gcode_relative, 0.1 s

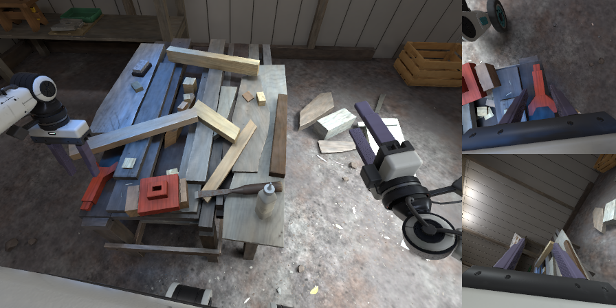R 559 -211 693, 97 23 0, 7 -27 -96, 75. L 428 506 497, -20 -2 -98, -12 99 0, 60. Base. Head 10 52. Camera 144 13 1045, 61 11 -79, 17 -99 0

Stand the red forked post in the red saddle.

T2 G91 G1 X0.0 Y-0.3 Z-16.0
